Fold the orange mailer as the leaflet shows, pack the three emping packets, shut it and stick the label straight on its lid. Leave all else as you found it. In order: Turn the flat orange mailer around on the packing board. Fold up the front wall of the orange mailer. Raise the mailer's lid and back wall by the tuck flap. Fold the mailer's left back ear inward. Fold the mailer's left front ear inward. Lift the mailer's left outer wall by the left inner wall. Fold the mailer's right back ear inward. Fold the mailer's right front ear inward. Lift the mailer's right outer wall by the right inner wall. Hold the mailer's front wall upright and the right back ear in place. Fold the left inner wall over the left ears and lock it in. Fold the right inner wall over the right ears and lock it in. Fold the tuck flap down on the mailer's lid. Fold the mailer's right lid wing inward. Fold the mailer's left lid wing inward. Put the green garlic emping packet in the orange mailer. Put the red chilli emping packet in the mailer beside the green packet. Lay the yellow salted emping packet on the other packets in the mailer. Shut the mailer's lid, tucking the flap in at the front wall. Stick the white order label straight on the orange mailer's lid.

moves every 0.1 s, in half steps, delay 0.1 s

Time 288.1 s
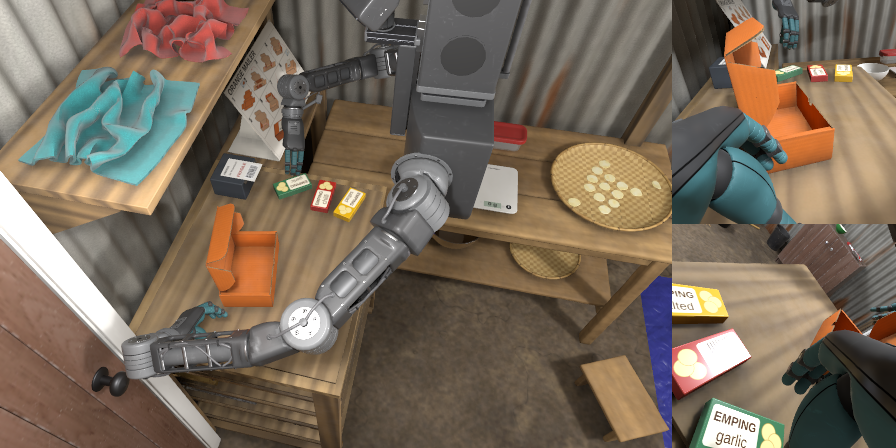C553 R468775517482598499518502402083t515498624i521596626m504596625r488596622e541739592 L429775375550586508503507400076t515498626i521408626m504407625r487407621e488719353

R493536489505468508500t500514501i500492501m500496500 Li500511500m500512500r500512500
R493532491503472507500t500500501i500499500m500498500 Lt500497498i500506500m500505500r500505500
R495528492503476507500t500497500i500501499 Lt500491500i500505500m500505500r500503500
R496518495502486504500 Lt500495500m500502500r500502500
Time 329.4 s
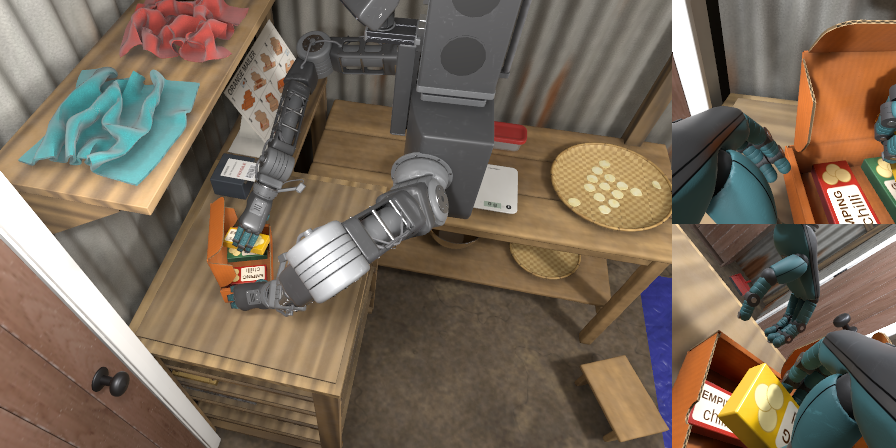C553 R442772439463593497487491401050t515514624i521579626m504579626r488574621e487697546 L446775406493582557598496518052t515487624i521420625m504419625r487419621e499656350

R488534500518456501500
R493522500511468502500
R498512499
hold
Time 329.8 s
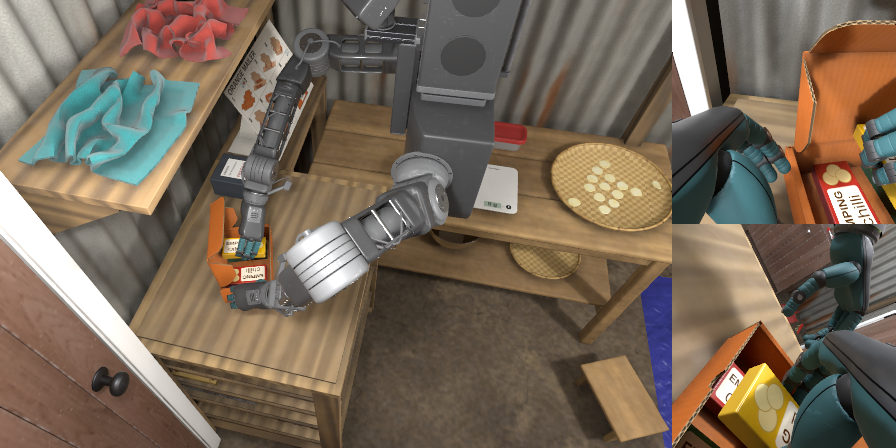C553 R441777439462593496510500400050t515514624i521579626m504579626r488574621e486695541 L446775406493582557598496518052t515487624i521420625m504419625r487419621e499656350

hold
R503502499
R501518498501496498500
R500536500500494500500
R498544499e501528494
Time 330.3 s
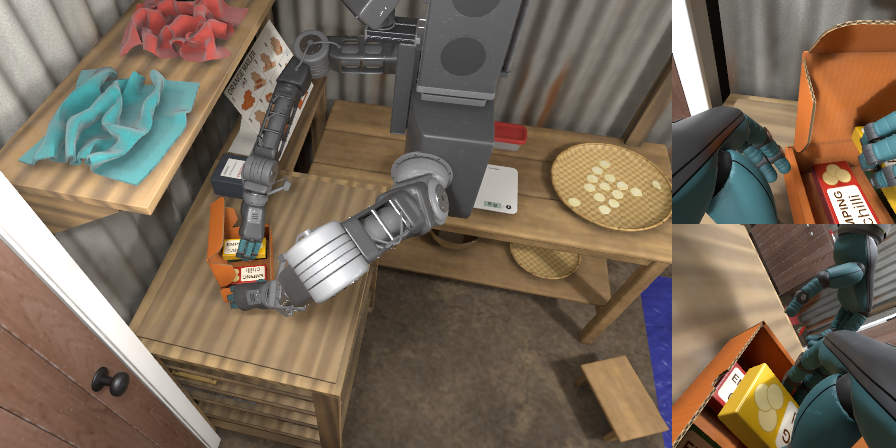C553 R441779439463593496511500401050t515514624i521579626m504579626r488574621e486699541 L446775406493582557598496518052t515487624i521420625m504419625r487419621e499656350

R496542500e500520488
R496534500e501520491
R496528500
R496520500
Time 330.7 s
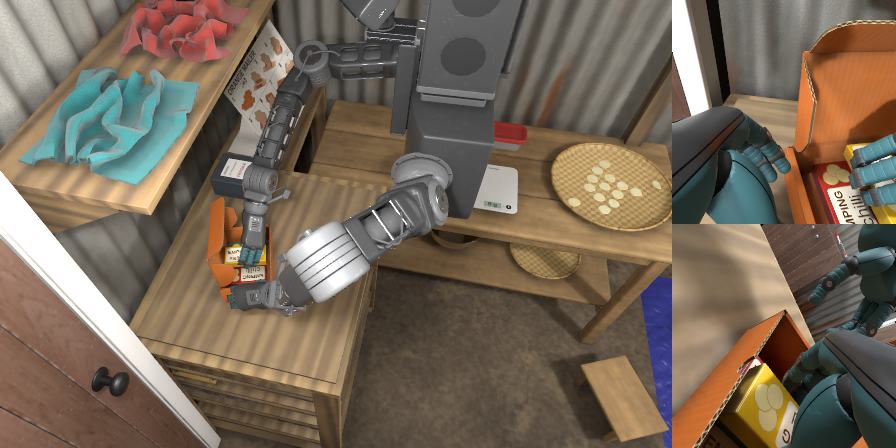C553 R440787439463593495512500401050t515514624i521579626m504579626r488574621e486703539 L446775406493582557598496518052t515487624i521420625m504419625r487419621e499656350

R496514500t502526495i500486498r500500501
hold
R500502500
hold
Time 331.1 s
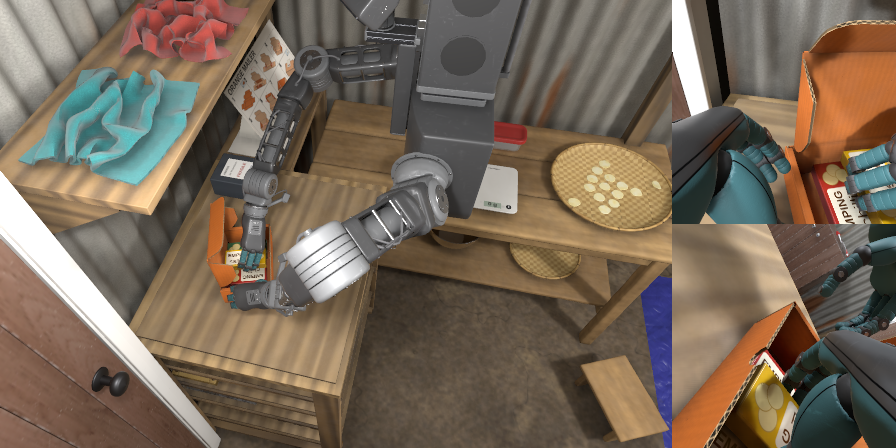C553 R439790439463593495512500401050t516515624i521579626m504579626r488574622e487705538 L446775406493582557598496518052t515487624i521420625m504419625r487419621e499656350

hold
Rt500513498i500493499m500495498r500499500
Rt499500500i500499500m500499500r500499500
Rt500498500i500502500m500502500r500502500
Rt500497500i500504500m500504500r500505500
Rt500491500i500510500m500510500r500515500
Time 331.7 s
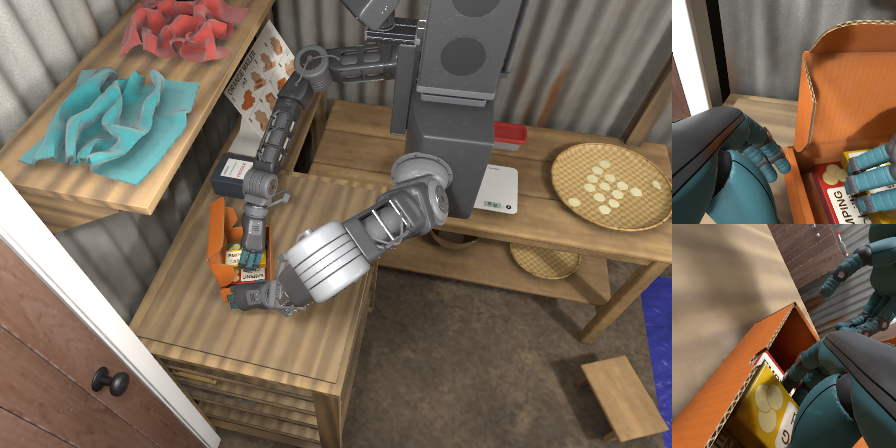C553 R439790439463593495512500401055t516511624i522582626m504582626r488576622e487705538 L446775406493582557598496518052t515487624i521420625m504419625r487419621e499656350

hold
Rt500495500i500503500m500504500
Rt500500499
Rt500501500
Rt500501500
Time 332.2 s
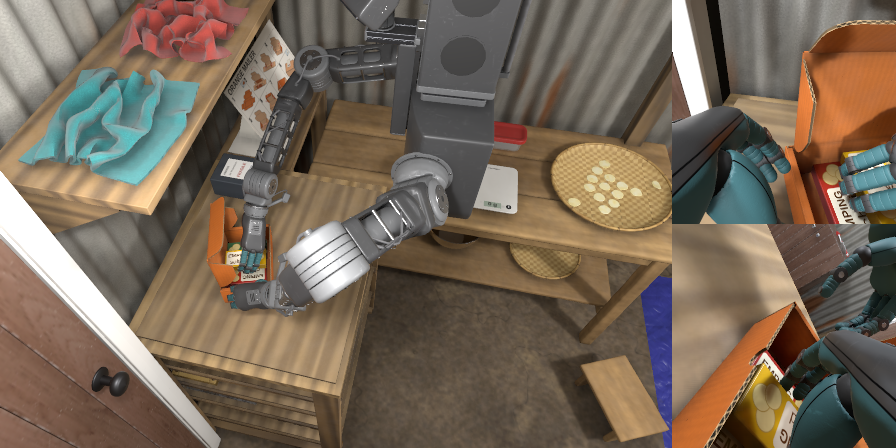C553 R439790439463593495512500401068t515505624i522588626m504589626r488589622e487705538 L446775406493582557598496518052t515487624i521420625m504419625r487419621e499656350

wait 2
R500484500 L500500504
R501462498 L500500507
R504440500 L499500509
R511430502500502500500 L500502507
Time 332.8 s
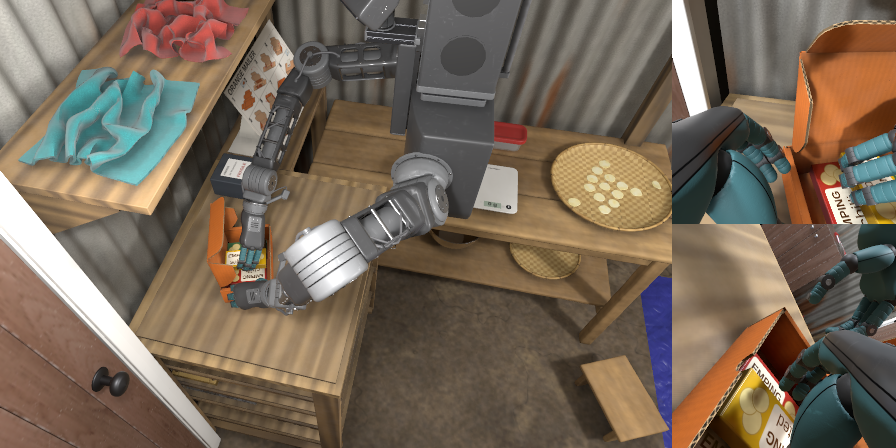C553 R440783439462593495512500401068t515505624i522588626m504589626r488589622e486701540 L446775407493582557598496518052t515487624i521420625m504419625r487419621e498656351

R512432503495514501500e500446523 L499502506
R515438502488526505500e505466535 L500500504
R519442504483532506500e508492545 L500500504
R520434502477538507500e513520552 L500500507e499500502
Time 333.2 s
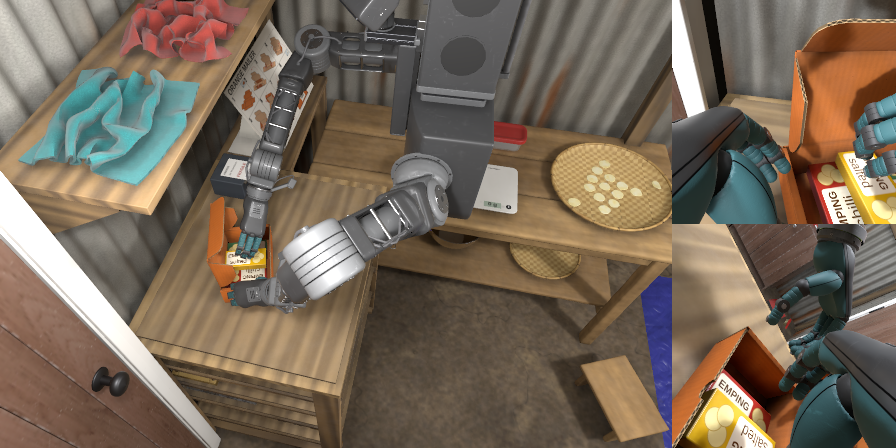C553 R443769440459591494497492400068t515505624i522588626m504589626r488589622e487694547 L446775409493582557598496518052t515487624i521420625m504419625r487419621e497657352

R520426502473544507500e517550554 L500502507e490500506
R513418501471550506500e517562542
R503416502467556504500e514564523 L499502502
R486422501468558499500e507552500
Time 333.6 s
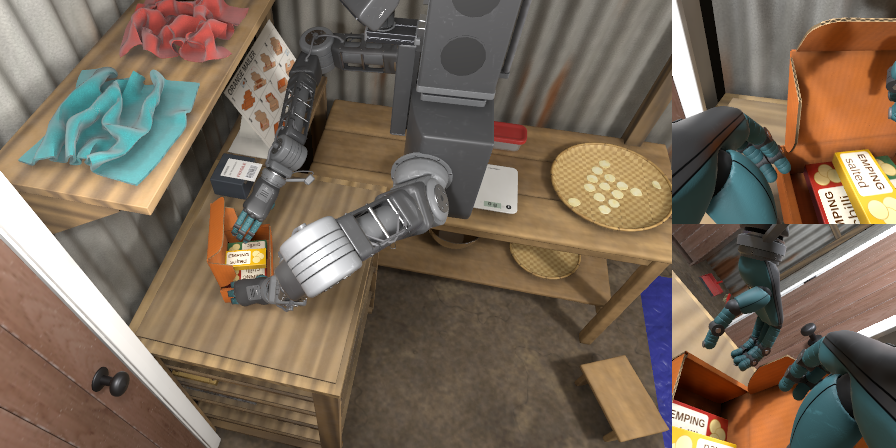C553 R446754440453588491469474409068t515505624i522588626m504589626r488589622e490702555 L446776409493582557598496518052t515487624i521420625m504419625r487419621e496656353

R463432499469558493500e498534476
R442446496473560486500e490520454
R428454492477560484500e485506440
R422462491480560483500
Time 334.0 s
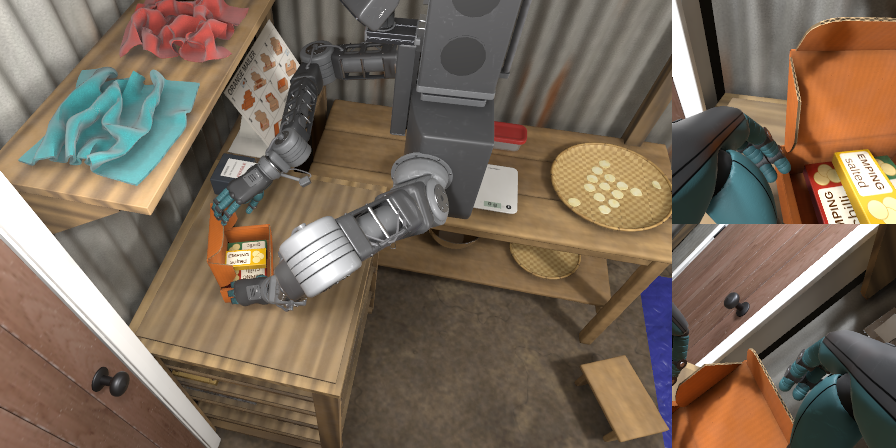C553 R435740439457590493428461443068t515505624i522588626m504589626r488589622e489710547 L446776410493582557598496518052t515487624i521420625m504419625r487419621e496657353

R422466491479560485500
R429480490479556488500e490492427
R439498494482550494500e489468436
R455506497488538497500e493466454
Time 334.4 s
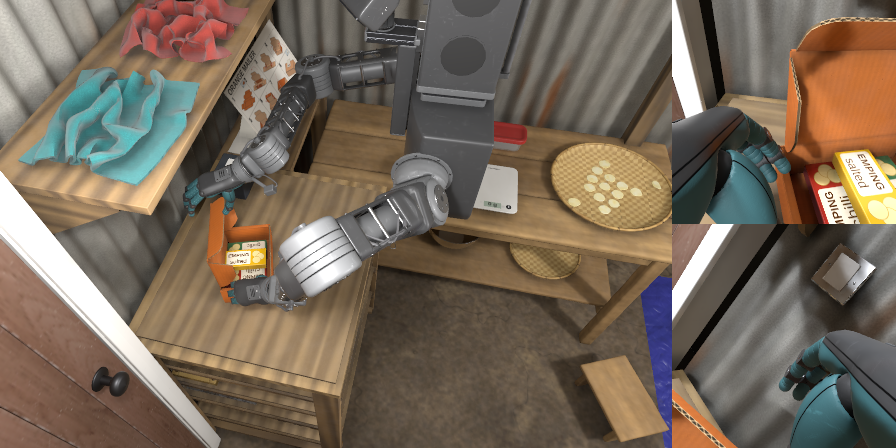C553 R420735437463593495409463482068t515505624i522588626m504589626r488589622e486707532 L446776410493582557598496518052t515487624i521420625m504419625r487419621e496656353

R478506498
R496502500499504502500
R501500498
hold
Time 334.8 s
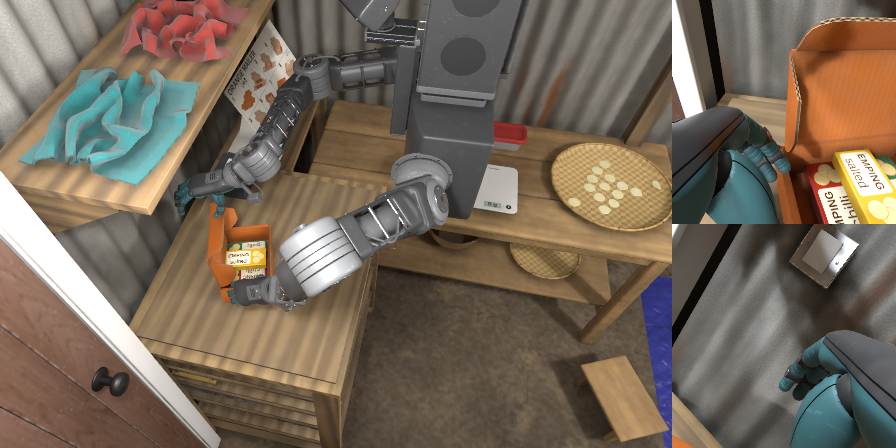C553 R417736437462593496408462491068t515505624i522588626m504589626r488589622e486705529 L446776410493582557598496518052t515487624i521420625m504419625r487419621e496657353

R503500499t500512500i499489500m500488500r500488500 L499504502
R507496500 L499514506
R510498499t500511500i500490500m500490500r500490500 L500520507
R508502498t500510499i500495499m500497499 L500522507
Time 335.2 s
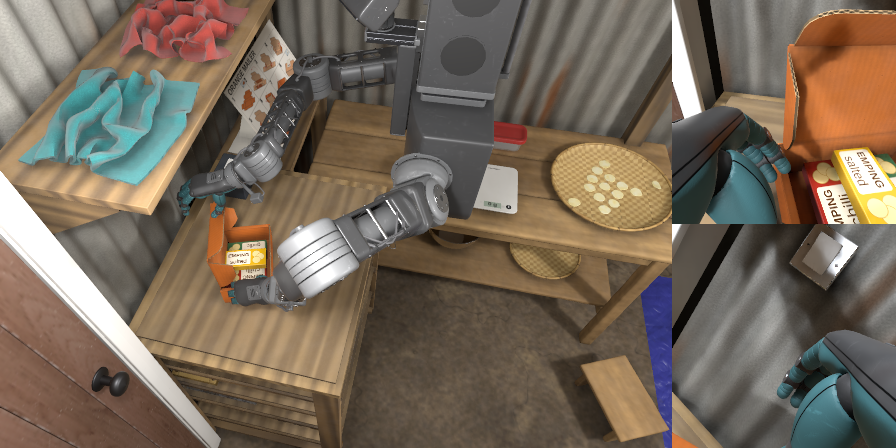C553 R418735437462593496408462491048t515515624i521578626m504578626r488578622e486705530 L446778410493582557598496518052t515487624i521420625m504419625r487419621e495658353

R507508500t500501500i500498500m500498500 L500518504
R506510501t500508499i500493499m500496499 L499518502
R506510501t500498500i500500501m500499500 L500516500
R506510501i500501500 L500514500
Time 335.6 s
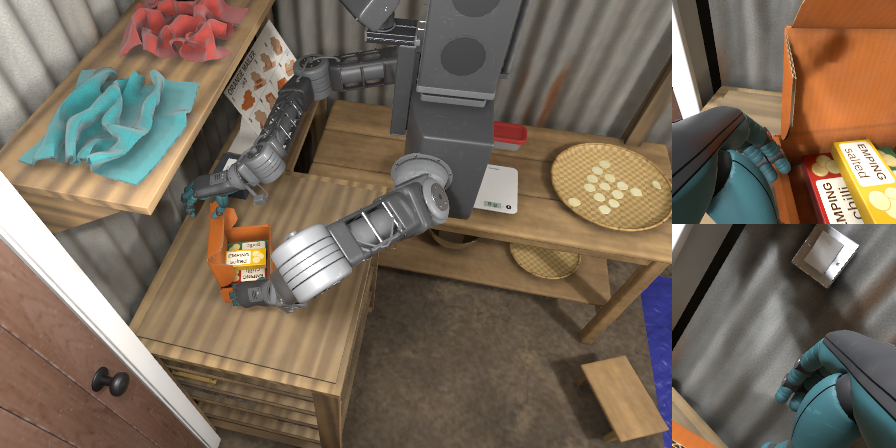C553 R419737437462592496408462491035t515523624i521572625m504574625r488576622e486706530 L446781411493582557598496518053t517488624i521420625m504419625r487419621e492662353

R506510501i500503500 L502514501t498499500
Lt497498500
hold
Lt496497500i498498501
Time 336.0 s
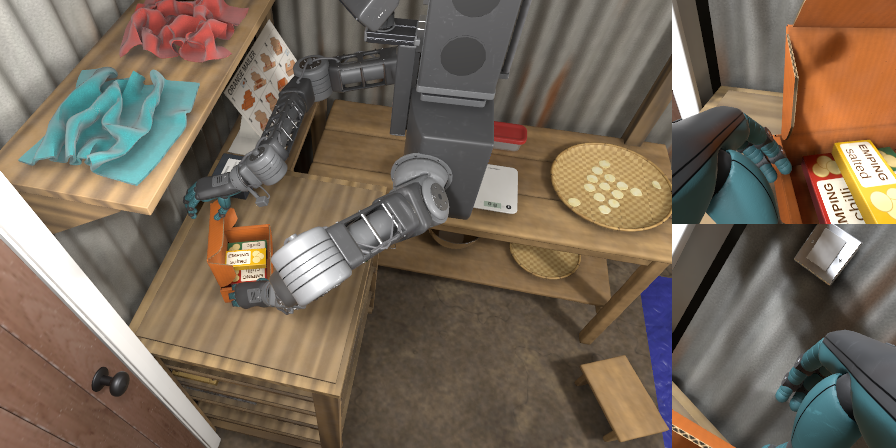C553 R420738437462593496408462491041t515519624i521575625m504575625r488576622e486707530 L445781411493582557598496518053t517489624i521422625m504419625r487419621e492663352

Lt495496500
Li498497501
Lt495495500
Li498496500
R502498501 Lt494495500
Lt494494500i499496500
R502500501 Li499496500
Lt494494499i499495500
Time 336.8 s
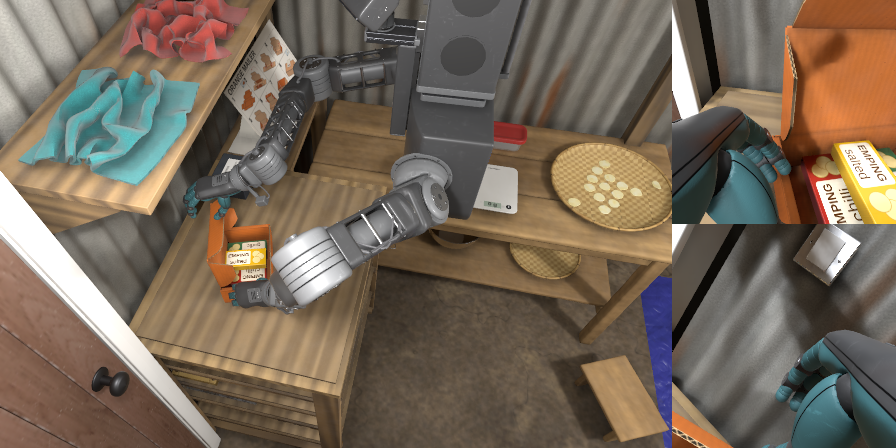C553 R420738437462593496408462491041t515519624i521575625m504575625r488576622e486707530 L446781411493582557598496518053t517488625i521421625m504419625r487419621e492663352

R505502503 Lt493494499
R519512504 L503512499
R536522505 L503508499
R554532507500502500500e503516514
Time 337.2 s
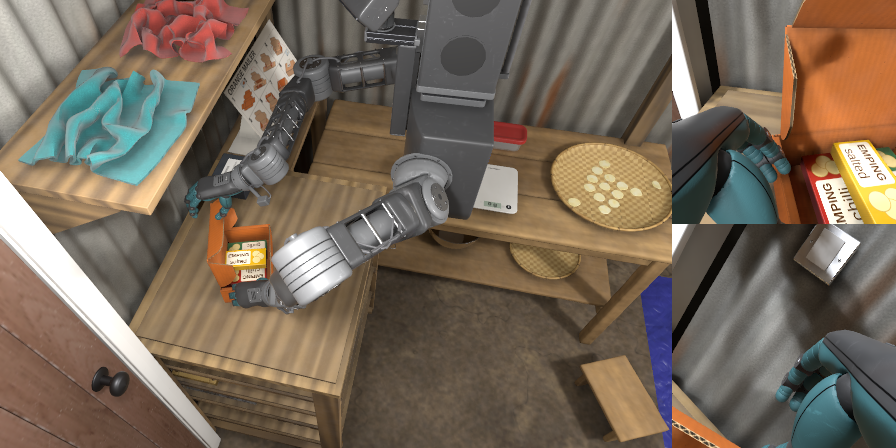C553 R423740438462593496408462490041t515519624i521575625m504575625r488576622e487708532 L446781411493582557598496518053t516487624i521420625m504419625r487419621e492662352

R564540506e504516516 Lt493494499
R564550506 L503508499499500502500
R557558506501500498500t500499501
R546564504
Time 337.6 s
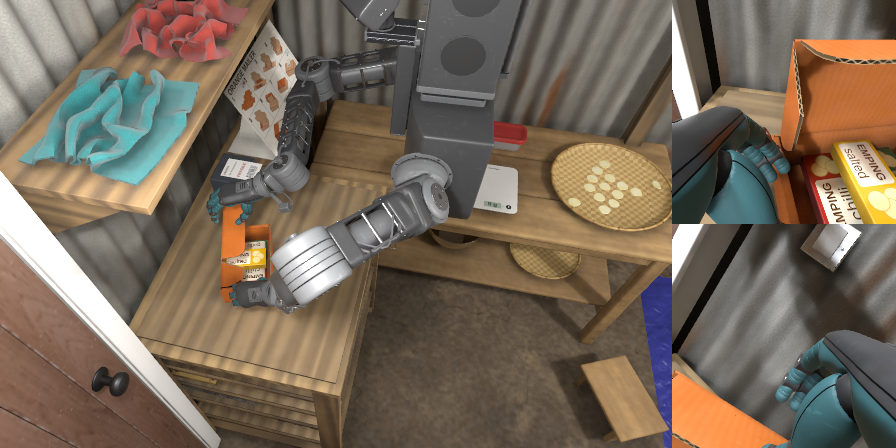C553 R434747439462592496408462491040t515520624i521575625m504575625r488576622e487711535 L446781411493582557598496518052t516487624i520419625m504419625r487419621e492662352

R537566504500500500500t499498501 Lt493495500
R530564504500500507500t499497500e508528502
R526570504500500512500e507524500 Li500499501
R517556503498500515500m501500501
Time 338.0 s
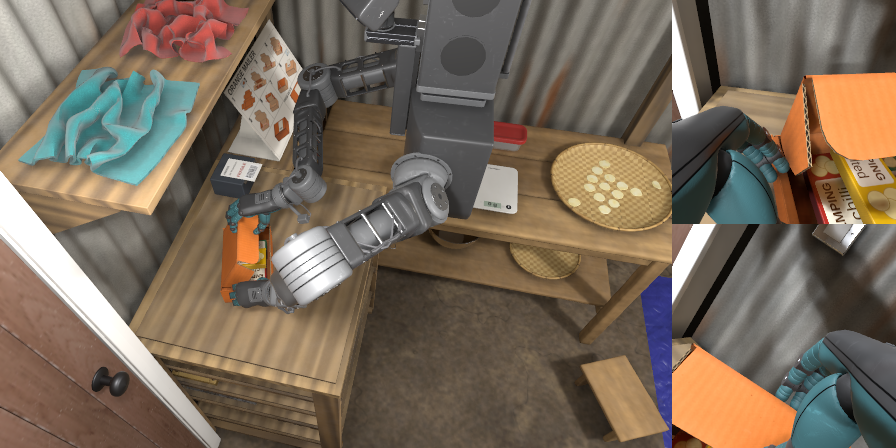C553 R443761440459591496409459491042t515518625i521575625m504575625r488576622e490719536 L446781411493582557598496518053t516486625i520418625m504419625r487419621e493662352

R511546502499500513500 Lt492495499i501500500
R506542501499500509500 Lt492495499
R502536501501500505500t501500500m500500499
R501530503500500504500t501501500 Li500501500
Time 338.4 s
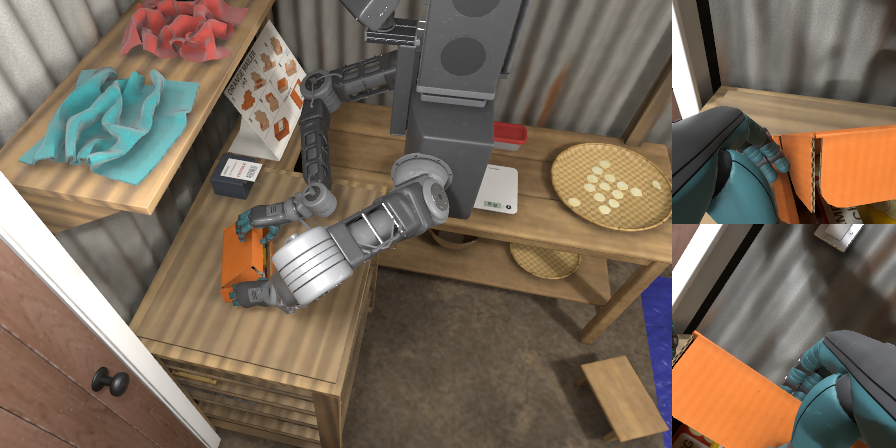C553 R445770440451587495413451491044t514517624i521575625m505576626r488576622e491724535 L446781411493582557598495518053t516486625i521418626m504419625r487419621e493662352

R503522502499500506500
R503514502t501502500m499499500 Lt492496499i500502500
Rt501504500i500498500r500494500 Lt492496498
Rt501508499i500495500m500498500
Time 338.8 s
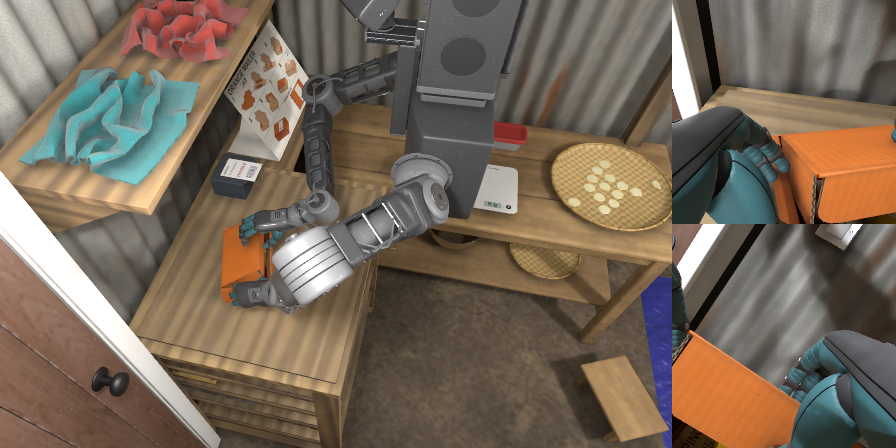C553 R446774440449586494415449492044t515517624i521576625m504576625r488576622e492726535 L446781411493582557598495518053t515486625i521418626m504419625r487419621e492662352

Li501502500
Rt501509499m500498500r500499499
Rt500508499i500496499r500498499 Li500502500
Rt500506499
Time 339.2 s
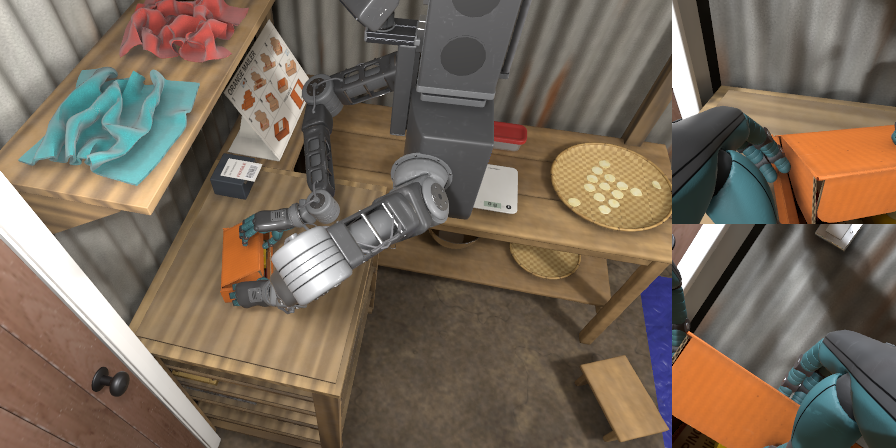C553 R446774440449586494415448491040t515519624i521574626m504575625r488573622e492726535 L446781411493582557598496518053t515487624i522419626m504419625r487419621e492662352

Rt500504500i500498500r500499500 Lt491495500
Rt500502500m500499500
R499504502t500501500i500499500 Li500502500
R503510502501502498500 Li500500499
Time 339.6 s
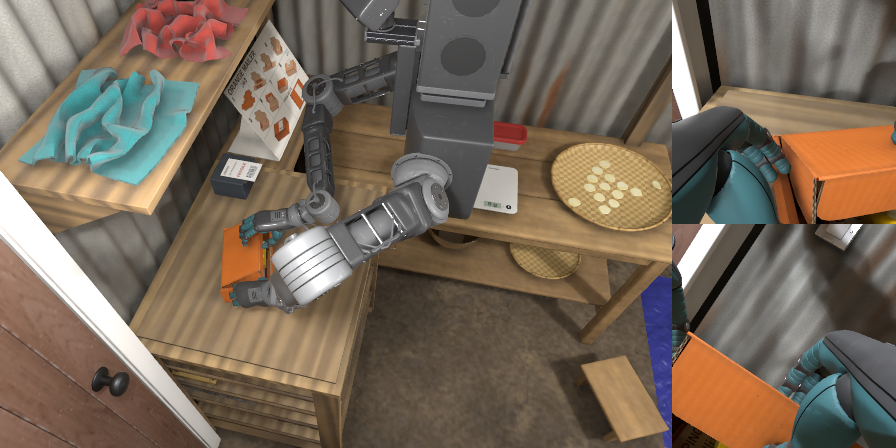C553 R446774440449586494415448491041t515519624i521574626m504575625r488573622e492726535 L446781411493582557598495518052t515487624i521420626m504419625r487419621e492662352

R510512503501502494500
R512512503501500491500t500502500i500499500m501500500r500501500 Li500499500
R512510503502500485500e498496503 Lt491496499
R512512503503500476500m500499500e498494503
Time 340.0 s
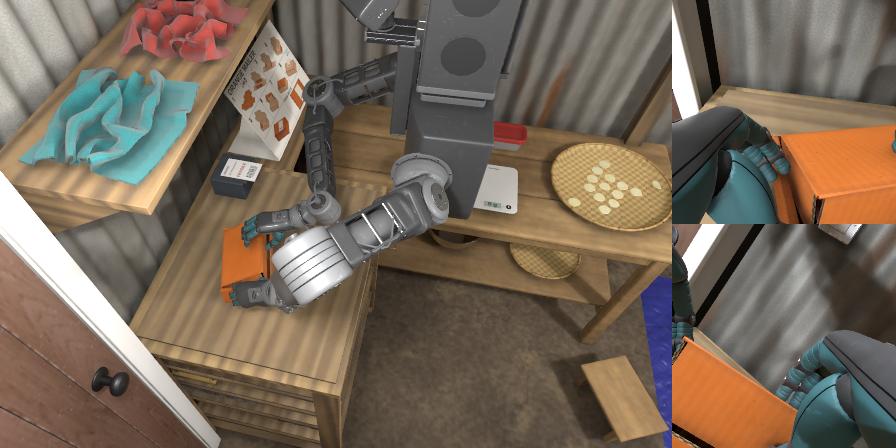C553 R448776440453588495413452491044t515517625i521576626m504576626r488574622e492727535 L446781411493582557598495518052t515487625i521420625m504419625r487419621e493662352

R511510502502500469500m500497499e498494503
R511510502503500467500t500503499m499497499
R511508502503500467500t500499500i500499500m500498500r500502500
R509510501502500469500t500499500m500498500
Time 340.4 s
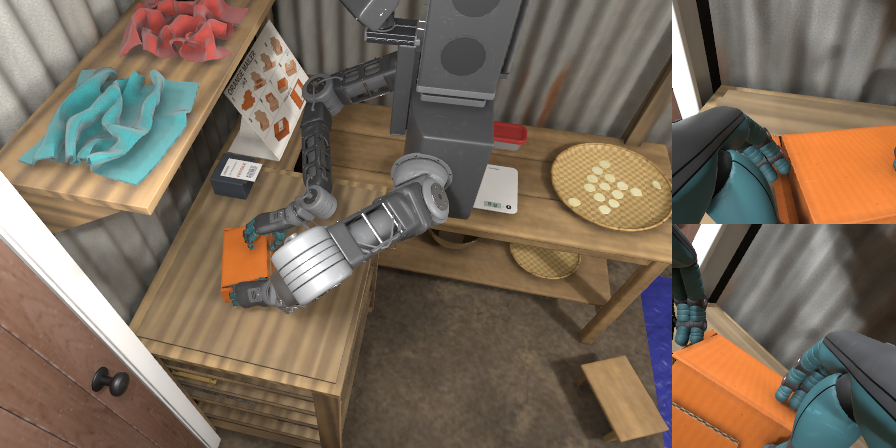C553 R451778440472596497404472491041t515520624i521575626m504577625r488574622e492726536 L446781411493582557598495518052t515487624i521420625m504419625r487419621e492662352

R507514500503500472500m500497500 L502510501
R507516500503500476500
R504516500501500482500m500497499
R506524501m500496499 L503510499
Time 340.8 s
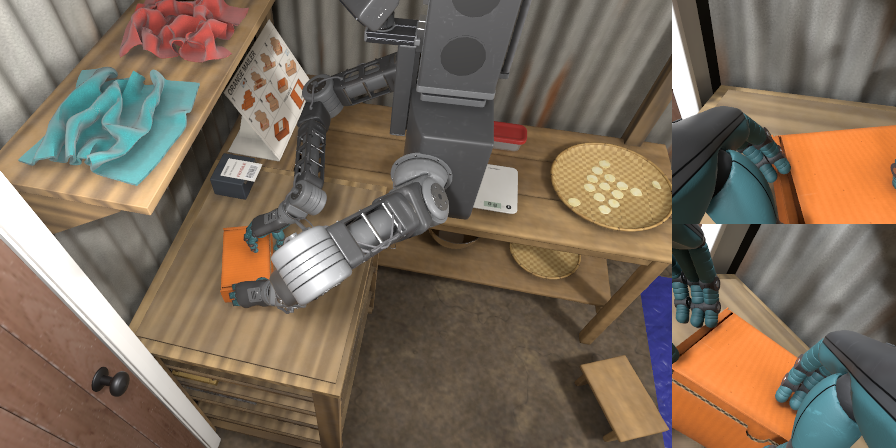C553 R452780440490600499401490491042t515519624i521575626m504577625r488576622e492726535 L446781411493582557598495518053t515487624i521420625m504419625r487419621e492662352

R508528502501500494500i500501500
R510528503
Rm500500501
Ri501499500m500502501
